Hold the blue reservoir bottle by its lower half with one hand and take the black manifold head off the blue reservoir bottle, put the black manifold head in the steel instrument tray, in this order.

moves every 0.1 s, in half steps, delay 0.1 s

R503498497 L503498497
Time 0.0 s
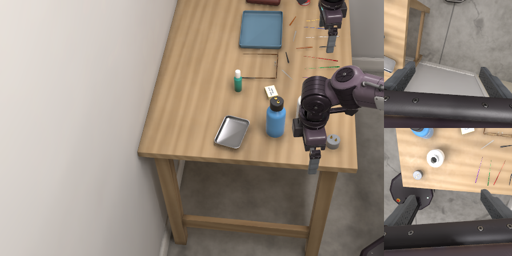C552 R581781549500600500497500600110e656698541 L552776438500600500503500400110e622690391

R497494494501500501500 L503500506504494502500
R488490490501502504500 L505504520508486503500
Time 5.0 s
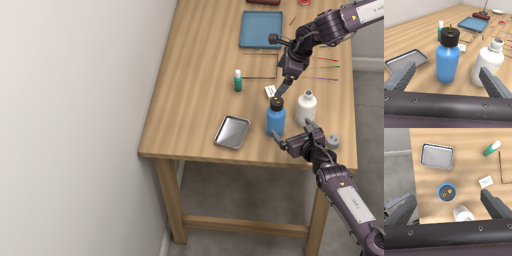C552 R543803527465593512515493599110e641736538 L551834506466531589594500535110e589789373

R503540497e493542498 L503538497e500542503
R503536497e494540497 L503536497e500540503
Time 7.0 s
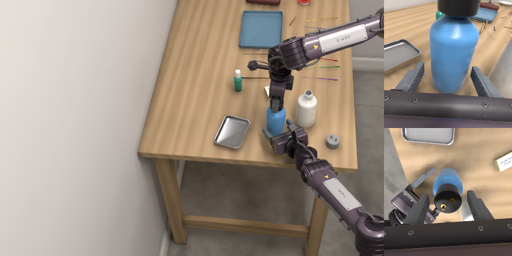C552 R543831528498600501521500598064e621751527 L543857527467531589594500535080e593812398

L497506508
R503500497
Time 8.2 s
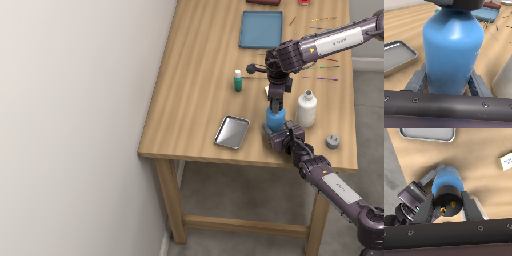C552 R543833527500600500521500598044e620752527 L542859531467531589594500535062e596814403

hold
hold
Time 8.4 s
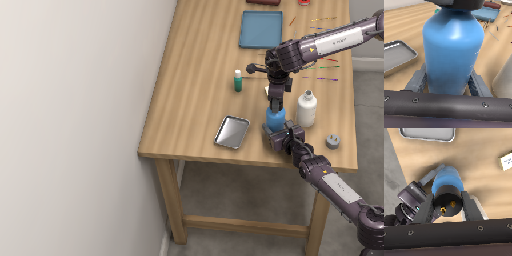C552 R543833528500600500521500598044e620752527 L542859531467531589594500535062e596813403

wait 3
R503498500501452501500
R503498500501402501500e495498491
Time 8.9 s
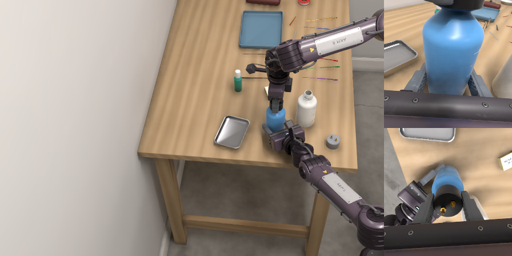C552 R543833528500600500517500599044e620752527 L542859531466531589594500535062e596813403

R503498500501382501500e493504496
R501498499503380500500e490504495
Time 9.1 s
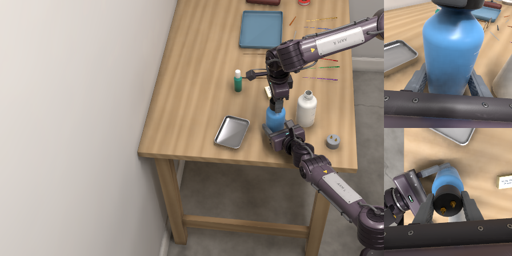C552 R543833528500600499475501597044e620751527 L542859531466531589593501536062e596814403

R501498499503382500500e490502495
R503498500500384500500e493502496
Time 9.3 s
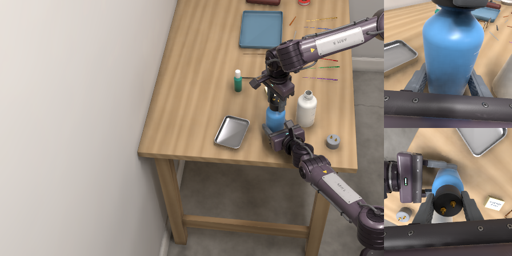C552 R543832527500600500435500576044e620751527 L542859531467531589594500535062e596814403

R503498500500384500500e493504496
R504498499501384501500e493502496
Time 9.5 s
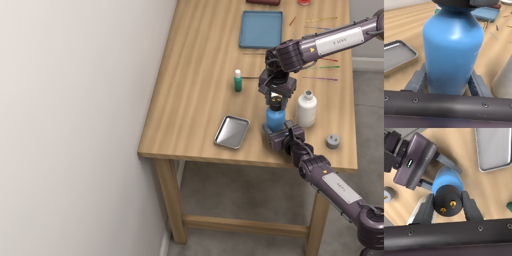C552 R543832528500600499409500541044e620751527 L542859531467532589594500535062e596813403

R504498499503384500500e492504494
R503498500503384500500e490504495
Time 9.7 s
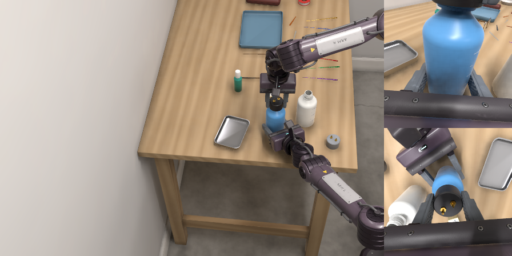C552 R543832527500600499401500486044e620751527 L542859531467531589594500535062e596814403

R503498500501384499500e490504495
R503498500500384500500e490502495
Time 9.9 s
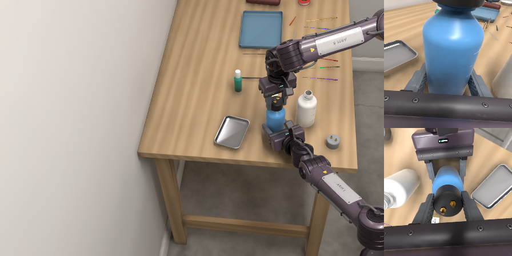C552 R543832527500600499416500445044e620751527 L542859531467531589594500535062e596814403

R503498500501384501500e492502494
R503498500503384500500e492504494
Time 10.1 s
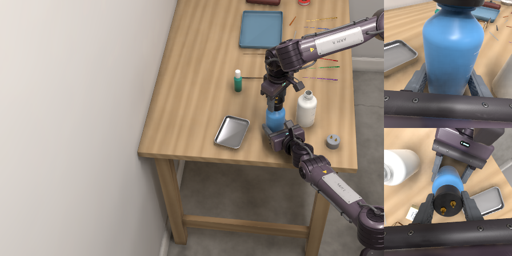C552 R543832527500600499448499415044e620751527 L542859531467531589594500535062e596814403

R503498500503384500500e490504495
R503498500501384501500e493502496
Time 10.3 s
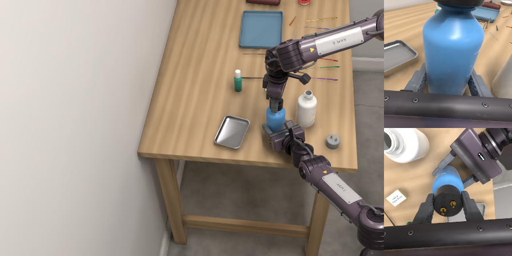C552 R543832527500600499490499401044e620751527 L542859531467531589594500535062e596814403

R503498500501384501500e493504496
R503498500503384500500e492504494
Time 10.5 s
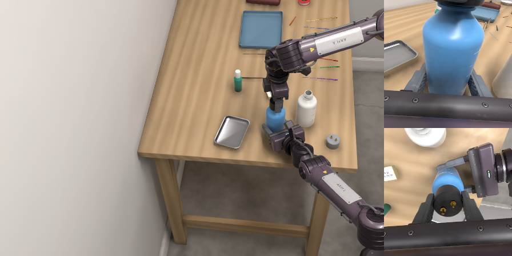C552 R543832527500600499523499403044e620751527 L542859531467531589594500535062e596814403

R503498500503384500500e492502494
R503498500501384501500e493502496
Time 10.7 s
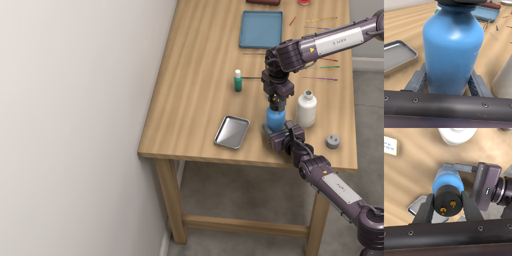C552 R543832527500600499571499429044e620751526 L542859531467531589594500535062e596814403

R503498500501384501500e493502496
R503498500501392501511e492502497
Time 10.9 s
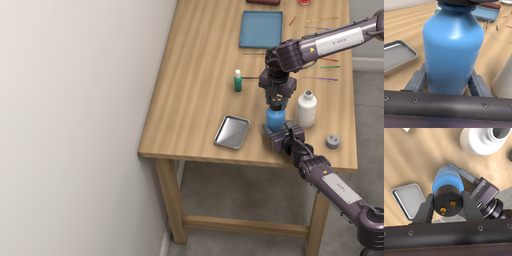C552 R543832527500600499594500467044e620751526 L542859531467531589594500535062e596814403

R503498500501434501500
R503498500503478500500
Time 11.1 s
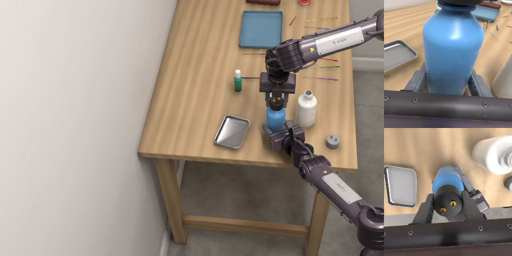C552 R543832527500600499600500494044e620751527 L542859531467531589594501535062e596814403

R501498499503496500500
R501498499
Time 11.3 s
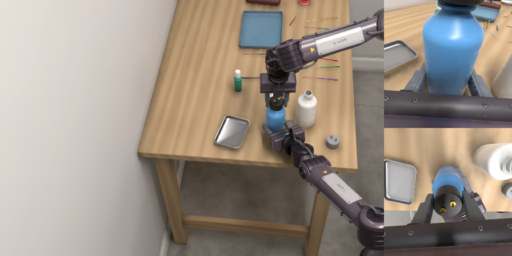C552 R543832528500600500600500496054e620751526 L541859531467531589594500535062e596814403

hold
R503498497500508500500
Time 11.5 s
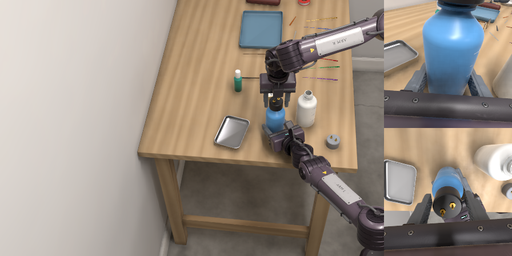C552 R543832528500600500600500496055e620751526 L541859531467531589594500535062e596814403

R503498497500550500500
R501498499500594500500e487524515
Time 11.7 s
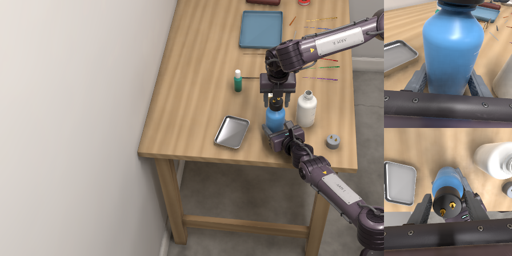C552 R543832528500600500599500488055e620751526 L541859531467531589594500535062e596814403

R501498499500612500500
R504500499500616500500e491514505
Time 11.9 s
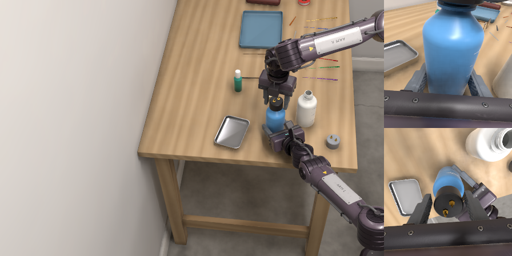C552 R543832528500600500581500441055e619754529 L541859531467531589594500535062e596814403

R504498499500616500500
R503496497500616500500e492506497
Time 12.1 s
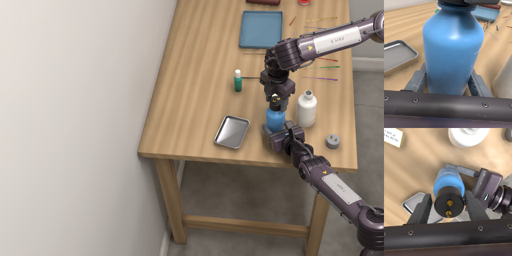C552 R543832528500600500557500418055e619754529 L541859531467531589594500535062e596814403

R503498497500616500500e493498493
R503498497503616500500e493498493
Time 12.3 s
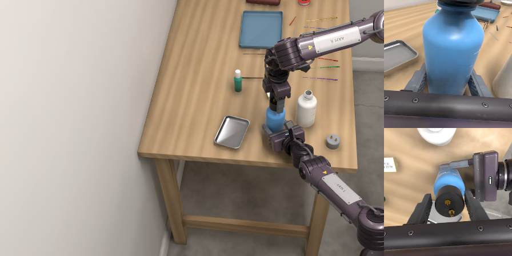C552 R543832528500600499516499401055e619755529 L541859531467531589594500535062e596814403

R503498497501614501500
R503500497500616500500e493504498
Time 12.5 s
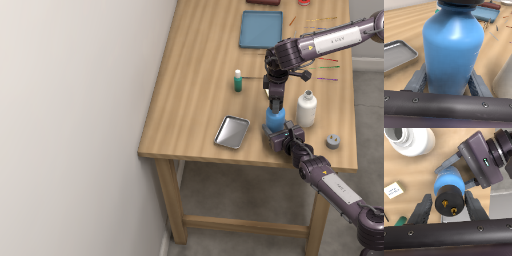C552 R543832528500600500462500408055e619755530 L541859531467531589594500535062e596814403

R501500499500616500500e493498490
R500496497500616500500
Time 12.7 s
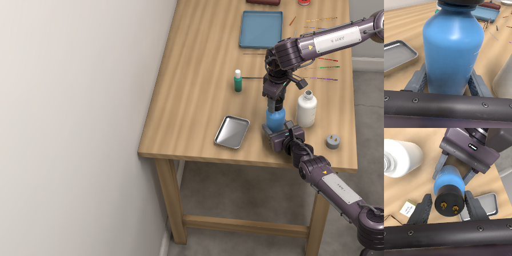C552 R543832528500600500433500426055e619755530 L541859531467531589594500535062e596814403

R503498497500616500500e493502496
R504500499500616500500
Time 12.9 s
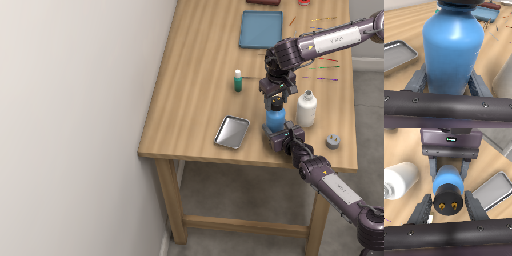C552 R543832528500600500404500472055e619755530 L541859531467531589594500535062e596814403

R503496497500616500500e494502497
R501498499500616500500e495498491
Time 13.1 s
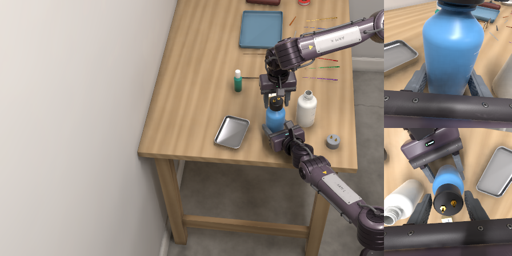C552 R543832528500600500400500505055e619755530 L541859531467531589594500535062e596814403

R501498499500616500500e495500491
R504498499500616500500
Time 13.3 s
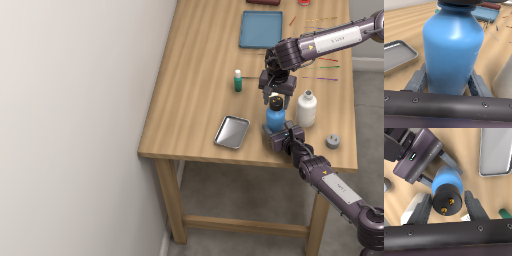C552 R543832528500600500412500547055e619754529 L541859531467531589594500535062e596814403

R504498499500616500500e492504497
R503498497500616500500e493498493
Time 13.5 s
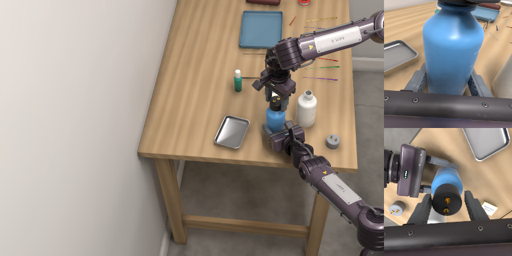C552 R543832528500600500450500587055e619755530 L541859531467531589594500535062e596814403

R503498497500614500500e492500494
R503498497500608500460
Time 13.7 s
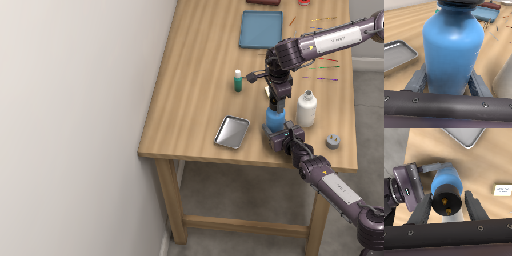C552 R543832528500600500481500598055e619755530 L541859531467531589594500535062e596814403

R501498499500568500460e490504495
R501498499500522500460
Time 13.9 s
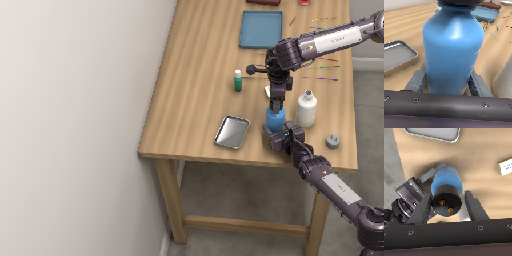C552 R543832528500600500518500598055e619755530 L541859531467531589594500535062e596814403

R503498497
R503498500500500500460
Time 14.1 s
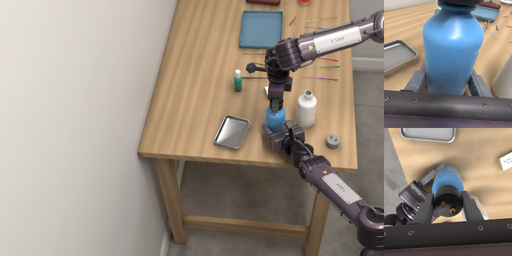C552 R543832527500600500522500598044e619755529 L542859531467531589594500535062e596814403

R503498500500500500490
R503500500500500500490
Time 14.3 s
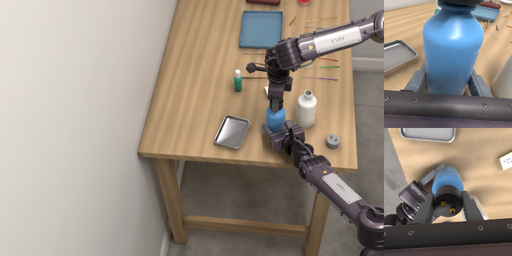C552 R543832528500600499522501598044e619755530 L542859531467531589594500535062e596814403

R504500499501500501490
hold
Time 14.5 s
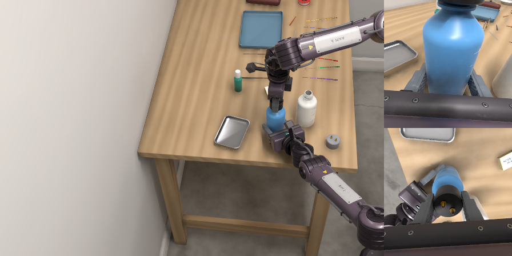C552 R543832528500600500522501598044e619755530 L542859531467531589594500535062e596814403

R503498500501500499500
hold
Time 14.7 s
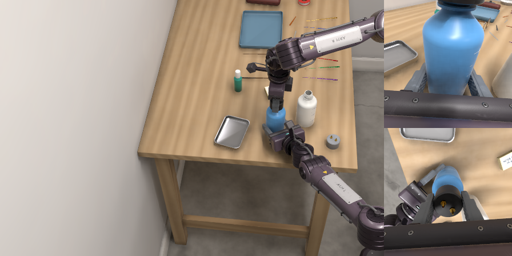C552 R543832527499600500522500598044e619755530 L542859531467531589594501535062e596814403

hold
hold
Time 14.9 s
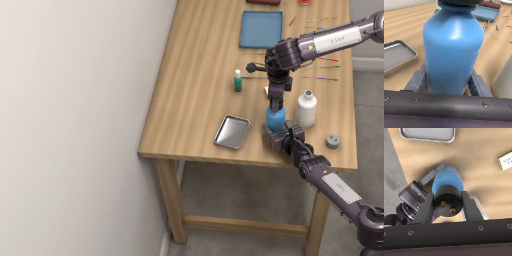C552 R543832528500600500522500598044e619755530 L542859531467531589594500535062e596814403

R504498499500450500500
R504498499500400500500
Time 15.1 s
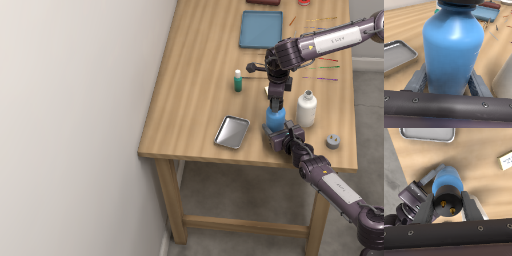C552 R543832528500600500517501599044e619755530 L542859531467531589594500535062e596814403

R504498499501384501500
R503498500503384500500e496488481
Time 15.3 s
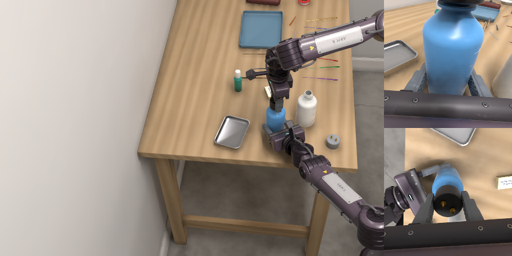C552 R543832527499600499464500593044e620752528 L542859531467531589594501535062e596814403

R503498500501384499500e490496487
R503498500501384499500e490502493
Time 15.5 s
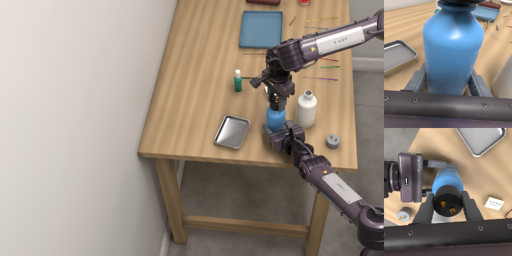C552 R543832527500600499427500569044e620751527 L542859531467531589594500535062e596814403

R503498500503384500500e492504494
R503498500503384500500e492504494
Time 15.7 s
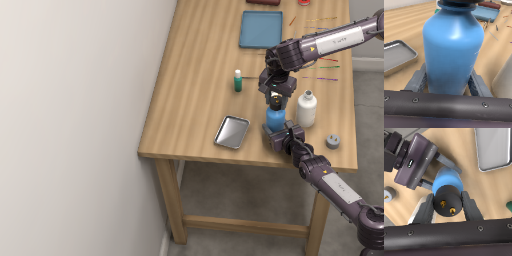C552 R543832527500600499409500541044e620751527 L542859531467531589594500535062e596813403

R503498500503384500500e492502494
R504498502503382500500e492502494
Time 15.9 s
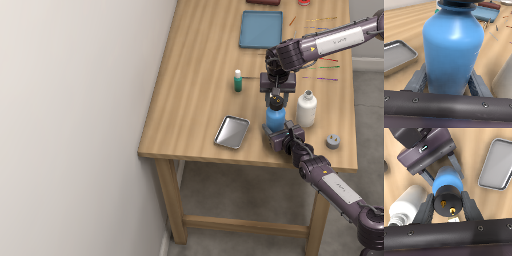C552 R543831527500600499401500487044e620751527 L542859531467531589594500535062e596814403

R504498502503382500500e492504494
R503498500503384500500e492504494
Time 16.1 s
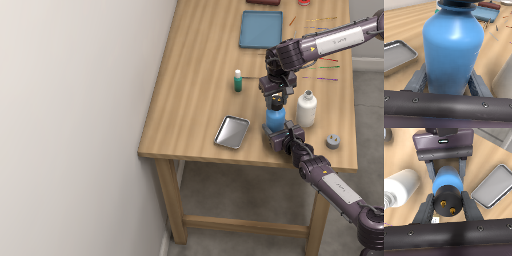C552 R543831527500600499411499455044e620751527 L542859531467531589594500535062e596814403

R501498501503384500500e489502494
R501498501503384500500e492502494
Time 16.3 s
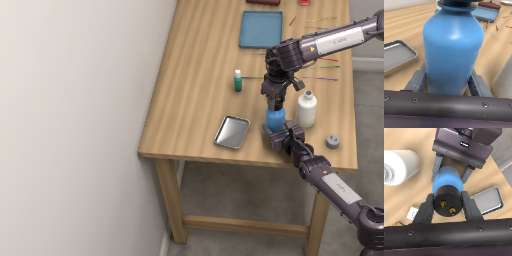C552 R543831527500600499439499421044e620751527 L542859531467531589594500535062e596814403

R503498500501384501500e493502496
R503498500501384501500e493504496
